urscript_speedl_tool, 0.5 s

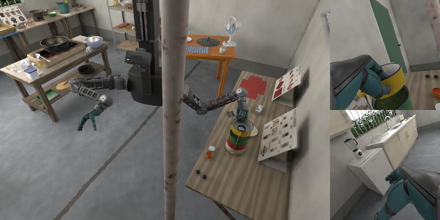R -516 922 862, -3 55 -83, -98 12 12, 96, tips 15 -12 123, 21 106 124, 4 106 125, -13 107 122. L 528 987 1008, -27 81 -52, -12 50 86, 0, tips 16 -38 124, 21 -54 124, 4 -52 125, -13 -58 121. Base. Camera 1219, 0 66 75, 100 1 0

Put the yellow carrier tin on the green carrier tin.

speedl(in_tool([0.000, 0.000, 0.000, 0.00, 0.00, 0.00]), a=5) # right
rq_move(0) # right
set_thumb([0.000, 0.000, 0.000]) # right
set_index([0.000, 0.000, 0.000]) # right
set_middle([0.000, 0.000, 0.000]) # right
set_ring([0.000, 0.000, 0.000]) # right
speedl(in_tool([-0.005, 0.012, 0.015, 0.00, 0.00, 0.00]), a=5) # left
rq_move(255) # left
set_thumb([0.000, 0.000, 0.000]) # left
set_index([0.000, 0.000, 0.000]) # left
set_middle([0.000, 0.000, 0.000]) # left
set_ring([0.000, 0.000, 0.000]) # left
set_base([0.000, 0.000, 0.000])
